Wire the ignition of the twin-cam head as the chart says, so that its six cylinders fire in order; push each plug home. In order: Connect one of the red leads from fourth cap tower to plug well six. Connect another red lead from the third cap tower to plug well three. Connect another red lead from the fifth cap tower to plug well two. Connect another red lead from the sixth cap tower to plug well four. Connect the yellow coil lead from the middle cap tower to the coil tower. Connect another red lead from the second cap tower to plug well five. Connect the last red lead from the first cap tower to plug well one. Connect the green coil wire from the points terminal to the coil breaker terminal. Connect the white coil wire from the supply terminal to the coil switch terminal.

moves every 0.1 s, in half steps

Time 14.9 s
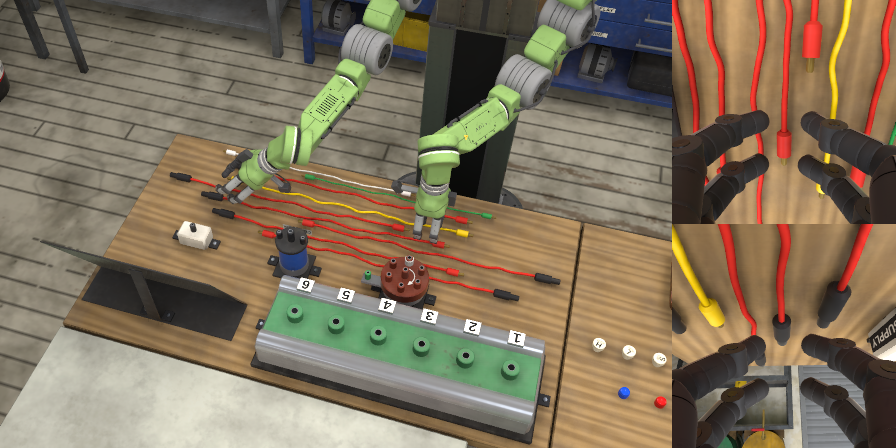C552 R428839546432571518474500403025t518480647i518521647m482520647r482480647e511785600 L544841513500600500530500596022t518519646i518481646m482481647r482519647e596784570

R477514508 L503520505
R468524513500502500500 L503530505499498498500
R465532514 L503534505
R470536512 L504536505500498500500
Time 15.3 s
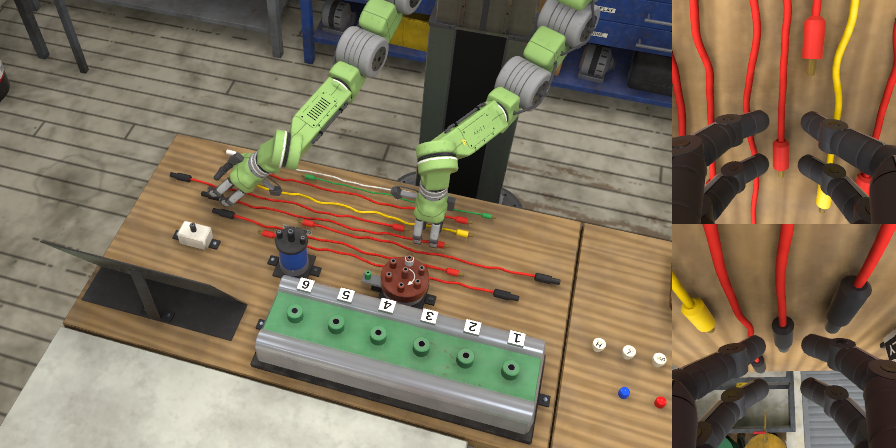C552 R422845548432571519473500404025t518480647i518521647m482520647r482480647e507785599 L544847514501600500529500596022t518519646i518481646m482481647r482519647e596786571

R478534510 L504532503
R489524505 L505522502
R499514503 L503514501
L501506497
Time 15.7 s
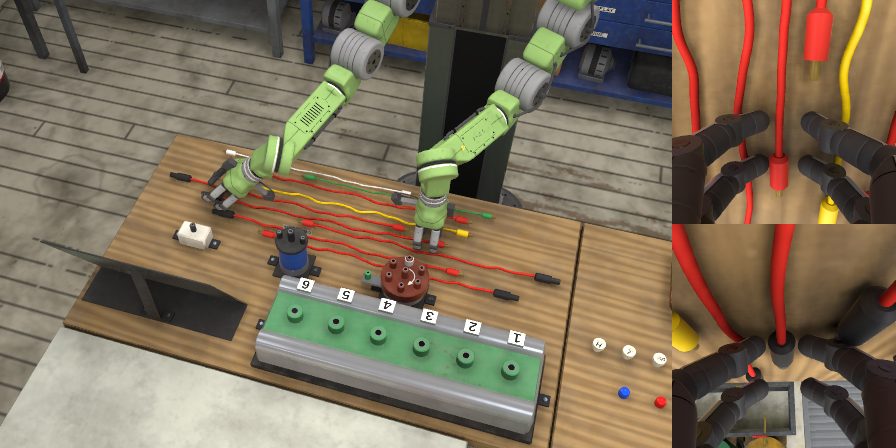C552 R418849549432571519473499404022t518480646i518518646m482520647r482480647e505786598 L544852514500600500528500596022t518519646i518482646m482481646r482519647e596787571

R504510503502502499500 L500504496
R503508501i500503501 L499504494
hold
Ri500504501 Lr500498500
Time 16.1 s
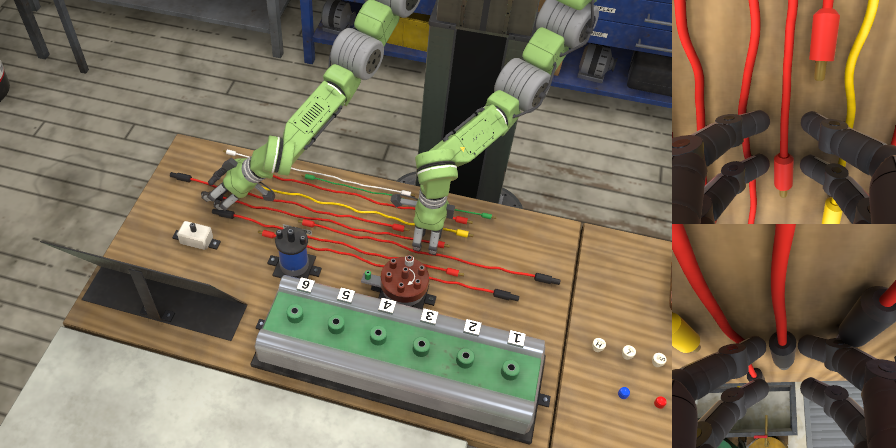C552 R418849549432571519472499404022t518480646i518518646m482520647r482480647e505785597 L544852513500600500528500596021t518519646i518482646m482481646r482521647e596787570

Rt501502500i500500501m500497500r500503500 Lt500497500i500502500m500502500r500497500
Rt500504500i500497501m500495500r500506500 Lt500495500i500504500m500504500r500495500
Rm500495500
Rt500505500i500496500m500495500r500506500 Lt500495500i500504500m500505500r500495500
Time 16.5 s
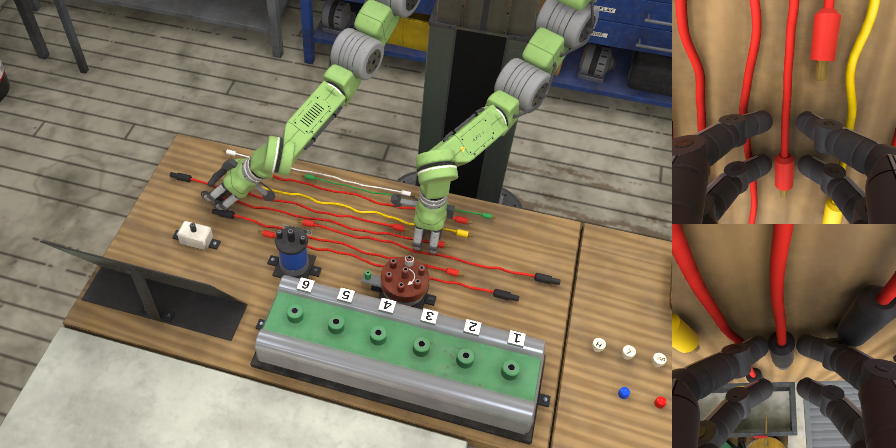C552 R418849549432571519472499404018t518483646i518516647m482516647r482484647e505785597 L544852513500600500528500596015t518515646i518484646m482484646r482518647e596787570

Rt500505500i500495500m500495500r500506500 Lt500495500i500504500m500505500r500495500
Rt500499500i500500501m500495500r500506500 Li500504500r500495500
Ri500500499m500494500r500506500 Li500504500m500504500r500495500
Rm500494500r500506500 Lt500492496i500512495m500513495r500487495
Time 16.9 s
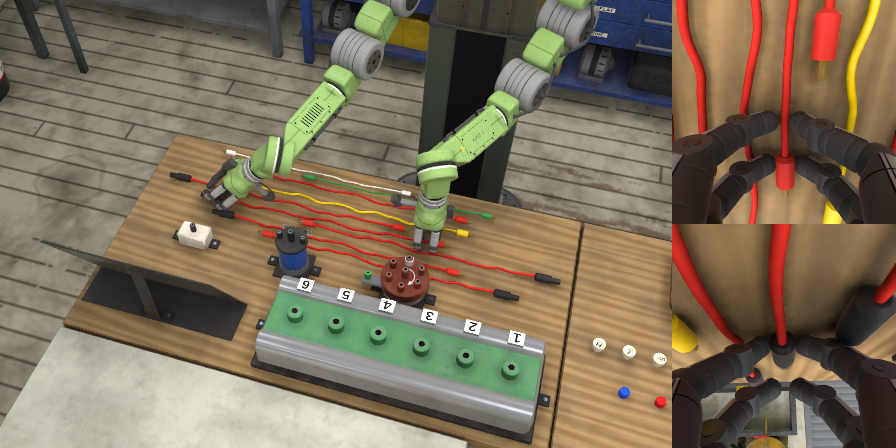C552 R418849549432571519472499404016t518483647i518516647m482512647r482490647e505785597 L544852513500600500528500596006t518511647i518488646m482487647r482516647e596787570

Rm500494500r500505500 Lt500476486i500532480m500535479r500465480
Rt501508497i500489496m500488494r500512494 Lt500472483i500537475m500540473r500459474
Rt501526487i500465480m500466476r500535475 Lt500478488i500529482m500532481r500468482
Rt501540473i500449459m500452452r500549451 Lt500477487i500531481m500533480r500466481
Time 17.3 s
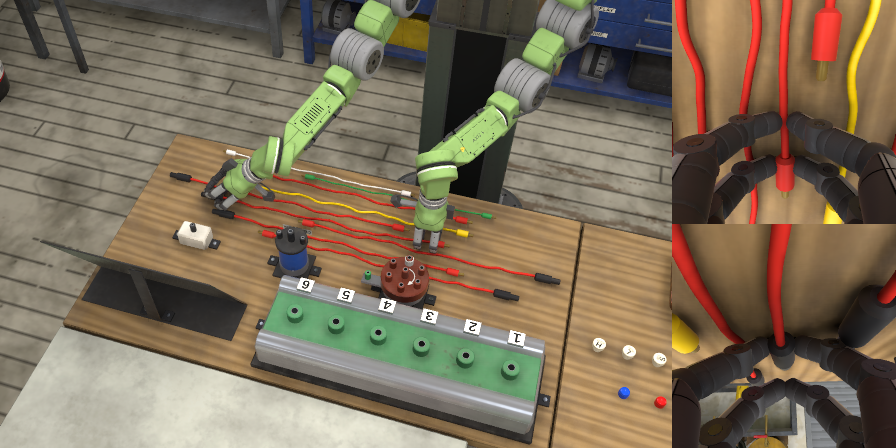C552 R418850549432571520472500404013t518484646i518513645m482506646r482495646e505785597 L544853513500600500528500596002t518509645i518491645m482489646r482514646e596787570

Rt501543467i500447450m500450444r500551442
R504498500i500448451m500450445r500550443 L501496502
R506488499t500542468m500451446r500550444 L499486503
R506474499t500541469m500451447 L497470504r500467481
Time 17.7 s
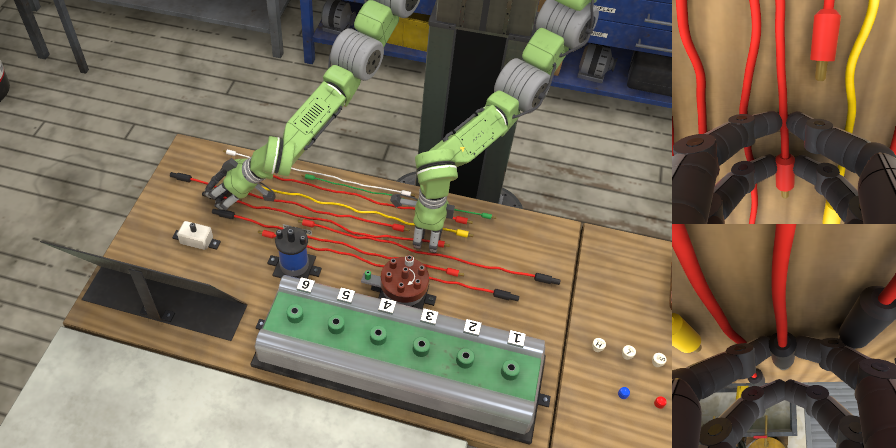C552 R418850549432571520472500404011t519486644i518513644m482505644r482496645e505785597 L544852513501600500528500596002t518509646i518491645m482489646r482514646e596787570

R507460501t500537475i500451459m500454455r500547453 L498460505
R507456501t500532480i500456467m500458464r500543462 L498458505
R508460503t500527485i500462476m500463473r500537471 L499462503
R504476500t500522490i500469483m500470481r500531479 L500478500
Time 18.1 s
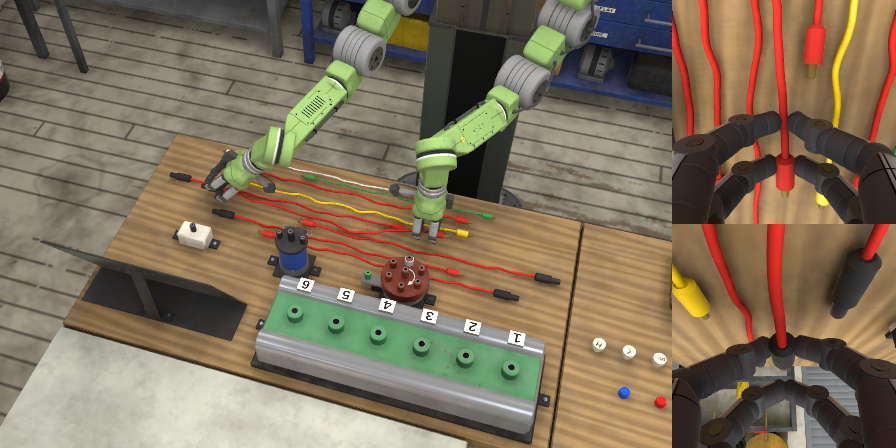C552 R419841549432571519472500404011t518486645i518513645m482505645r482496645e507784599 L543843514500600500528500596002t518509646i518491645m482489646r482514646e595784571

R504492500t500520491i500471485m500472482r500529481
hold
hold
hold
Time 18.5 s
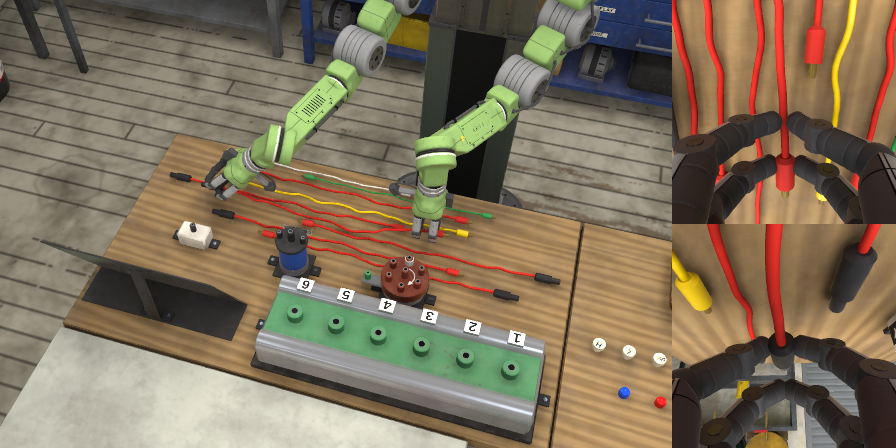C552 R420840549432571520472500404012t518485645i518513645m482505645r482496645e507784599 L543843513501600500528500596002t518509646i518491645m482489646r482514646e595784570

R503486501 L504488503
R507474501 L504476503499498503500
R523462498496502497500 L504464498499496507500
R543458493492506493500 L506460493498494514500e514502502
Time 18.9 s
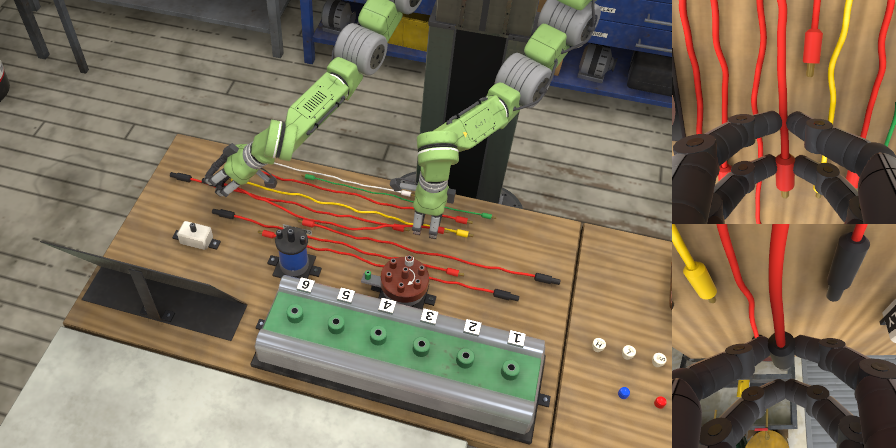C552 R422836549433572519472500404012t518485645i518513645m482505645r482496645e508783600 L543838513498600500527501596002t518509646i518491645m482489646r482514646e596783571

R563454488485510487500t500524488i500468482m500469479r500532478 L508460489496490524500e525514506
R579456485481514483500t500528484i500463476m500463472r500537471e511492504 L510464489497488530500e535514514
R591456481478516477500t500532481i500458470m500459466r500541465 L509466487497486535500
R594460478475518476500t500536476i500454463m500455459r500545458 L508468485495486536500
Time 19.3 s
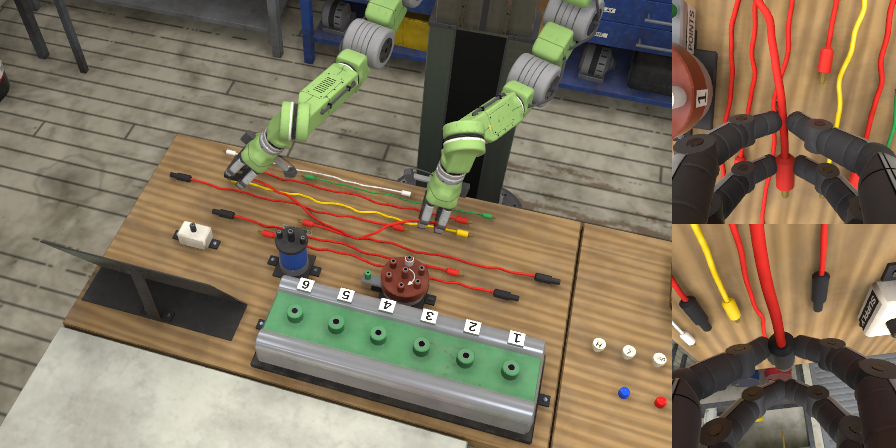C552 R437827545444581515463491408011t518485645i518513645m482505645r482496645e512781602 L544830510477597496517508598002t518509646i518491645m482489646r482514646e603786574

R591464472475520474500t501539472i500450457m500452452r500548451 L510470484495486536500
R588466467475520474500t501542468i500447450m500450446r500550444 L508470485495484536500
R585468460475518474500t501541469 L508470485495484536500
R584470453475518474500t500541469 L508470485495486536500
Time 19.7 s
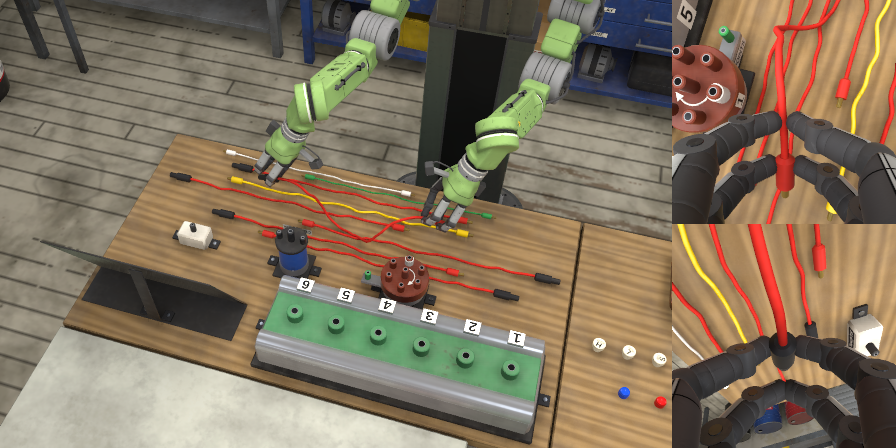C552 R457820538460592505449482416011t519486644i518513645m482505644r482496645e515776603 L545824507454588488503515599002t518509646i518491645m482489646r482514646e611789579

R584470449475518474500 L508472483495486536500
R584470449475518474500 L505474482495486536500
R583472447474518473500 L501480479495484536500
R578472445474518473500 L498484477494484538500
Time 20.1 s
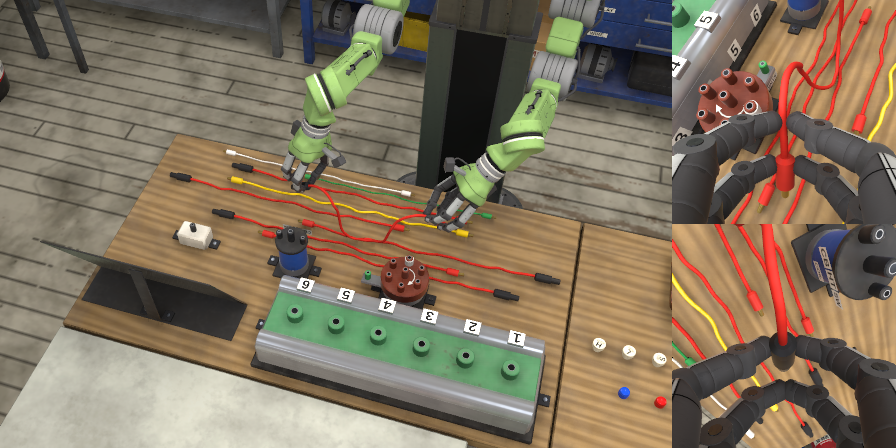C552 R475814526477597491435478428011t519486644i518513645m482505644r482496645e517771602 L545818502434572479488517598002t518509646i518491645m482489646r482514646e616792584

R563474441475518474500 L494486474494486538500
R542474434475518474500 L493488472495486536500
R514478422475518474500 L491492471495484536500
R490480414473518475500 L489492472495484536500
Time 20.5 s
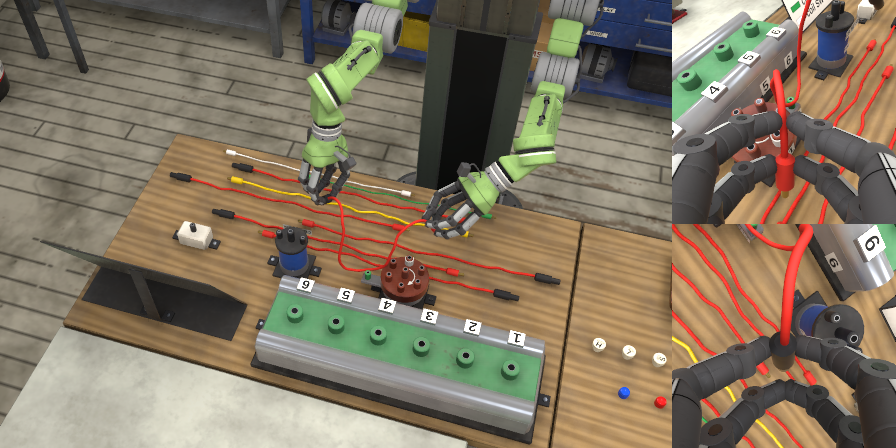C552 R485809511493597476422479441011t519486644i518513645m482505644r482496645e516767596 L543815496420552469473516595002t518509646i518491645m482489646r482514646e618795587

R477482409473518475500e465494450 L489492472493484537500e503508505
R470482408473518475500 L491492471493484537500t500478488m500532481
R469480406471518476500 L491496471495484536500
R470480408472518478500 L489496472495486536500
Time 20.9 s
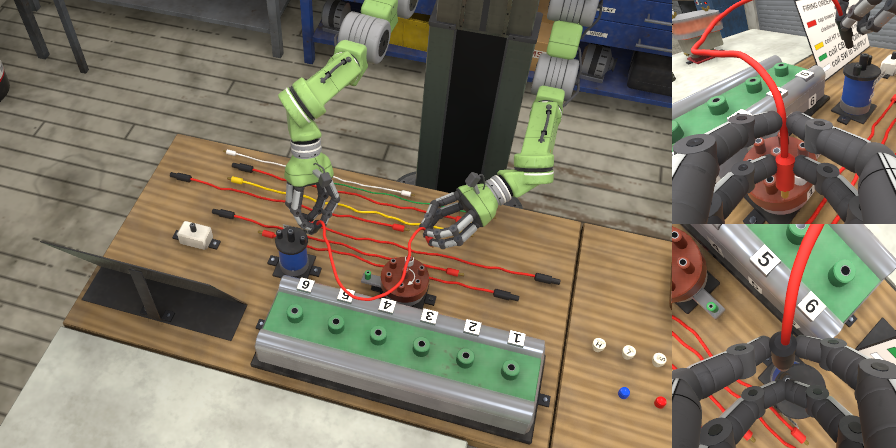C552 R480805493504592460412484454011t519486644i518513645m482505644r482496645e508764585 L541813489414531459460511591002t518509646i518491645m482489646r482514646e619798589

R470482408472518478500 L489498472493486537500
R469482406472518478500 L491498471494486534500
R470486408472518478500 L491500471496488529500i500530482r500467482
R471492416475516479500 L492500473497490521500
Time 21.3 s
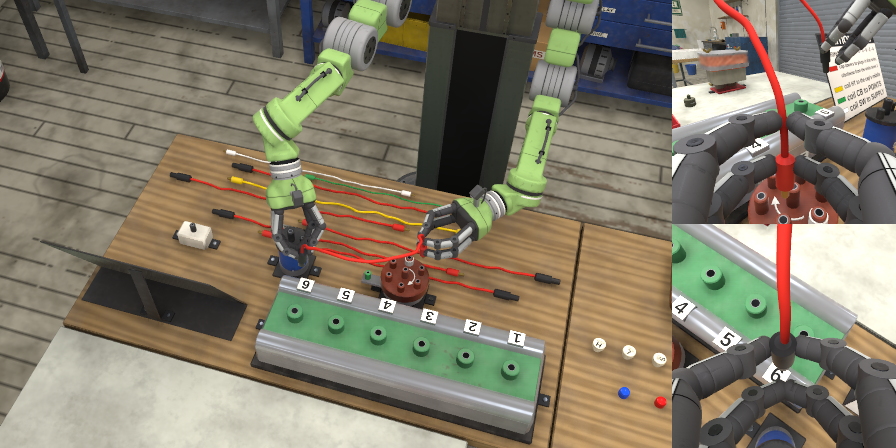C552 R474801469514579441405495470011t519486644i518513645m482505644r482496645e500760575 L538812481414505448448502586002t518509646i518491645m482489646r482514646e617801586

R478508435479514483500t499540471i501447450 L493498481
R485526454484510490500 L496498491498498505500
R491544476491506495500 L498496496
R497554493495504498500 Lr500468482
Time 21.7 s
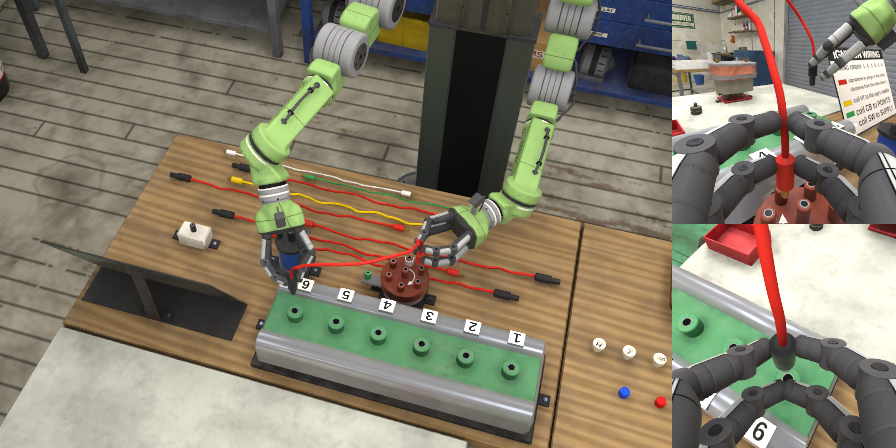C552 R470805458517571432403501477011t517486644i518513645m482505644r482496645e496759569 L536812478416500446446500584002t518509646i518491645m482489646r482514646e616801584

R501548502
R502532504t502539473i501448453m500452451r500549449 Lt500479488
R501514502t501534479i501452462m500455460r500545458
Rt501529483i501458470m500460468r500540466
